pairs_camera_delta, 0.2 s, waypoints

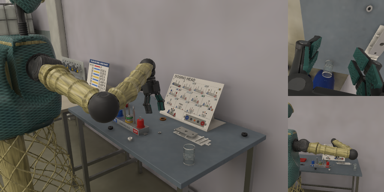R 59 70 1352, 18 98 3, 86 -17 49, 68. Base. Camera 668, -4 -95 -30

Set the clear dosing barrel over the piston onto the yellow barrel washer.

position x=+25 y=+18 z=-34 rotation rx=+2.5 ry=+0.9 rz=+1.2 | base forward=+0 left=+0 turn_left=+0.0
